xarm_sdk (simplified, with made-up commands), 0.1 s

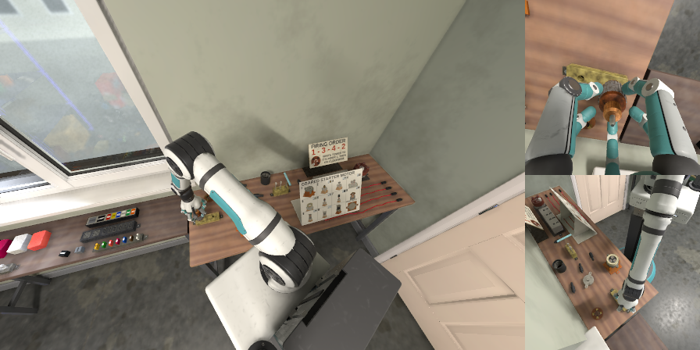R 605 110 112, 0 0 -100, 91 41 0, 57, tips 0 -37 147, 35 -11 147, 21 30 147, -22 29 147, -34 -11 147. Base. Camera 3 138 1008, 49 -42 -76, -65 -76 0
arm.set_servo_cartesian([604.6, 110.2, 112.0, -179.9, 0.0, 114.1])
arm.set_gripper_position(306)
arm.move_thumb(0.0, -36.7, 146.9)
arm.move_index(34.7, -11.1, 146.8)
arm.move_middle(21.2, 29.6, 146.8)
arm.move_ring(-21.6, 29.4, 146.9)
arm.move_little(-34.5, -11.3, 146.5)
base.move(0.0, 0.0, 0.0)

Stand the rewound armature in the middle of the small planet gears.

arm.set_servo_cartesian([603.6, 110.3, 96.9, -180.0, 0.1, 114.1])
arm.set_gripper_position(308)
arm.move_thumb(0.0, -36.3, 147.1)
arm.move_index(34.4, -11.3, 147.0)
arm.move_middle(21.6, 29.3, 147.1)
arm.move_ring(-21.9, 29.6, 147.0)
arm.move_little(-34.3, -11.2, 146.9)
base.move(0.1, -0.1, 0.0)
